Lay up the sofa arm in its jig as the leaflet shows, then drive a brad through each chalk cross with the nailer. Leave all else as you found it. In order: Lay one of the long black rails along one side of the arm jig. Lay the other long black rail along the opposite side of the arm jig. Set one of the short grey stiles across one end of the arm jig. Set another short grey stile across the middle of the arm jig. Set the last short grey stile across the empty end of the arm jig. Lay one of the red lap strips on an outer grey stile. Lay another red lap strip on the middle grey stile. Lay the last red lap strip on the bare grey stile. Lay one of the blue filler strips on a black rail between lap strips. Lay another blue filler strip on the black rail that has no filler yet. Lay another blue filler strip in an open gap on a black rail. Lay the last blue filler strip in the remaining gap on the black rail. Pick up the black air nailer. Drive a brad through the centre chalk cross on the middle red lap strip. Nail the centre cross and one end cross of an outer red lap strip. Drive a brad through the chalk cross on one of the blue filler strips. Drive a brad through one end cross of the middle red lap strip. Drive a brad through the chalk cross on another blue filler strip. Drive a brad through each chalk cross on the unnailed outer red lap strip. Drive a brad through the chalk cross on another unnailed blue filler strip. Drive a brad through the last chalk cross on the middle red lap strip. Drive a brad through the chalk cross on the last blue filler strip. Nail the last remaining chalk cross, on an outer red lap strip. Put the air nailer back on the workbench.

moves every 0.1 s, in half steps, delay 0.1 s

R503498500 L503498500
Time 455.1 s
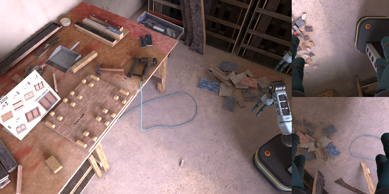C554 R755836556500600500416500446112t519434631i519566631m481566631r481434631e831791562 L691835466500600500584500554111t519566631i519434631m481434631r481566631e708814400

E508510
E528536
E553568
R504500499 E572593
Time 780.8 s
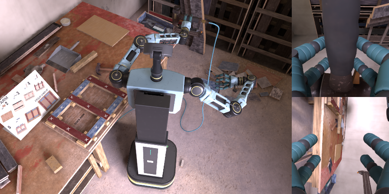C554 R625833519403519514481402503065t518460631i519540631m481540631r481460631e631817450 L578776622528499596501600501032t519525630i519477630m481479630r481525630e490767543

hold
L495494495500500502500
hold
hold
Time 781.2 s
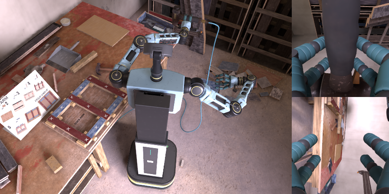C554 R625833519403519514481402503065t518460631i519540631m481540631r481460631e631817450 L578776622528500596501600500032t519525630i519477630m481479630r481525630e489767543

hold
hold
hold
hold
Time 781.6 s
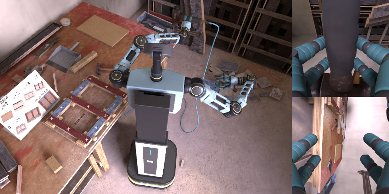C554 R625833519403519514481402503065t518460631i519540631m481540631r481460631e631817450 L578776622528500596500600500032t519525630i519477630m481479630r481525630e489767543

L495492495
Lt500466484i500545472m500546466
hold
hold
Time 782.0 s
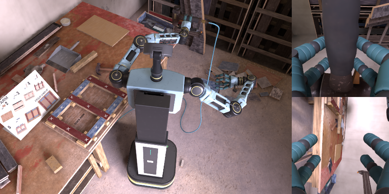C554 R625833519403519514481402503065t518460631i519540631m481540631r481460631e631817450 L578776622528500596500600500032t519525630i519477630m481479630r481525630e489767543

hold
hold
hold
hold
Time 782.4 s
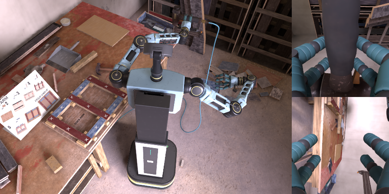C554 R625833519403519514481402503065t518460631i519540631m481540631r481460631e631817450 L578776622528500596500600500032t519525630i519477630m481479630r481525630e489767543

hold
hold
hold
hold
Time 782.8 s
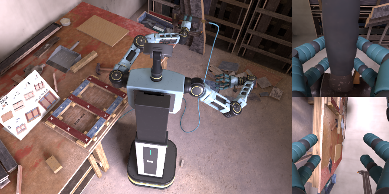C554 R625833519403519514481402503065t518460631i519540631m481540631r481460631e631817450 L578776622528500596500600500032t519525630i519477630m481479630r481525630e489767543

hold
hold
hold
hold
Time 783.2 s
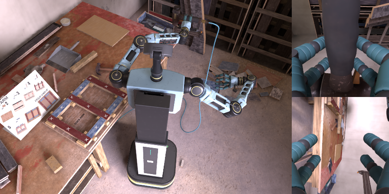C554 R625833519403519514481402503065t518460631i519540631m481540631r481460631e631817450 L578776622528500596500600500032t519525630i519477630m481479630r481525630e489767543

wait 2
Le501528508
Le498554514
L495494495e498582516
Le499590510
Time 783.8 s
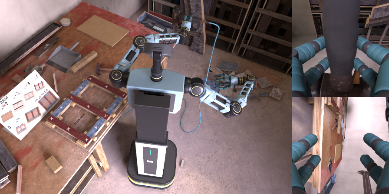C554 R625833519403519514481402503065t518460631i519540631m481540631r481460631e631817450 L578776621529500596500600500032t519525630i519477630m481479630r481525630e489774545

Re505496505 Le509592503
Le513590492
Le524588482
Le530584473
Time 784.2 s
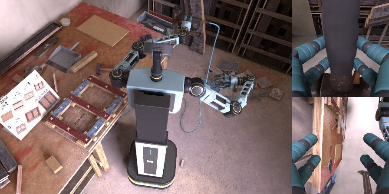C554 R625833519403519514481402503065t518460631i519540631m481540631r481460631e631817450 L578776622529501596500600499032t519525630i519477630m481479630r481525630e490789546

L490494498502498502500e528568472
L479500505e512542486
L464510515502496502500e492526499
L442524531502492502500e469524509
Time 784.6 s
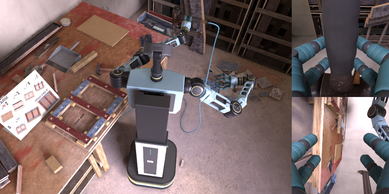C554 R626833519403519514481402503065t518460631i519540631m481540631r481460631e631817450 L577777622528501596500600499032t519525630i519477630m481479630r481525630e491798543

L422538546502490502500e458528514
L405548557502488502500e450534516
L396556562502486502500e444534514
L392558564502486502500e447536510
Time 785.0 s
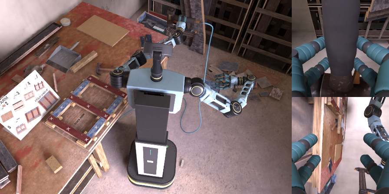C554 R625833519403519514481402503065t518460631i519540631m481540631r481460631e631817450 L565784630523500597500600500032t519525630i519477630m481479630r481525630e483804546

L390560565502484502500e451532507
L390560565500484502500e452526505
L388560563500484502500
L388560561498488502500
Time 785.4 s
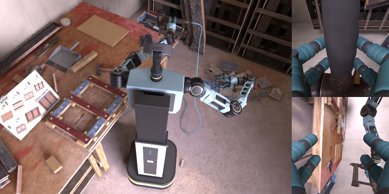C554 R625833519403519514481402503065t518460631i519540631m481540631r481460631e631817450 L547795642515500599500600500032t519525630i519477630m481479630r481525630e474810547

L392562550495494507500
L405558528489504510500
L424552505484514515500
L442544480478524515500e411512501
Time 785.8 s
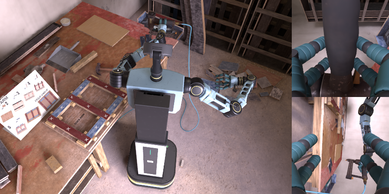C554 R625833519403519514481402503065t518460631i519540631m481540631r481460631e631817450 L531806650513504599497600496032t519525630i519477630m481479630r481525630e463814547

L457538466474530518500e409500501
L465534457473532520500e413490501
L469532454473534520500e417480500
L471532452471536521500
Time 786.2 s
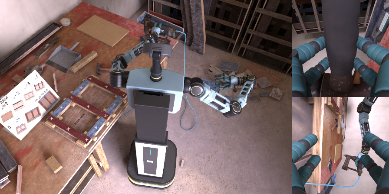C554 R625833519403519514481402503065t518460631i519540631m481540631r481460631e631817450 L524814646527520594486598483032t519525630i519477630m481479630r481525630e448814546

L471532452471536521500
L471534452471536521500
L471532454473536520500
L471532454471536521500
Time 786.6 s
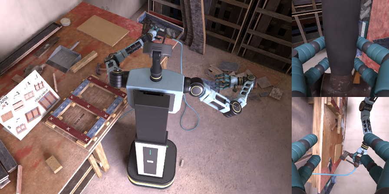C554 R625833519403519514481402503065t518460631i519540631m481540631r481460631e631817451 L520822639542539582472592472032t519525630i519477630m481479630r481525630e436809545

L471530454471536521500
L469530454471536521500
L469532456473536520500
L469534456473536522500
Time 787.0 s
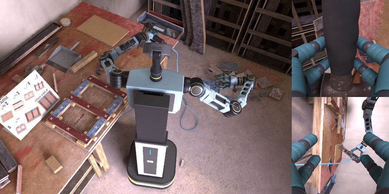C554 R625833519403519514481402503065t518460631i519540631m481540631r481460631e631817451 L516829631552556565456582464032t519525630i519477630m481479630r481525630e429804545

L471534458473536524500
L473534457475536524500
L475536457479538525500
L475538457482538527500
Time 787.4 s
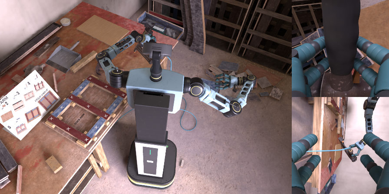C554 R625833519403519514481402503065t518460631i519540631m481540631r481460631e631817451 L512836625555570545440571463032t519525630i519477630m481479630r481525630e428802545

L476540459486538530500
L478542461488540530500i500545473m500546465r500451465e518492512
L480544462493540531500e520492511
L481544464495540533500e522494511
